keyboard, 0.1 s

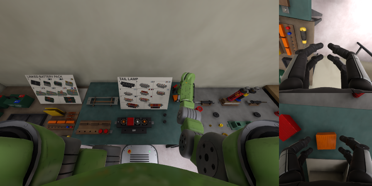R 348 770 462, 0 100 0, 9 0 -100, 76, tips 18 -46 147, 18 46 147, -18 46 147, -18 -46 147. L -587 690 -13, -15 99 0, 14 2 -99, 10, tips 18 13 146, 18 -13 146, -18 -13 146, -18 13 146. Base. Head 0 57. Camera 814, 0 84 54, 100 0 0

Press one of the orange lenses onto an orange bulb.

R> f6 L> x1
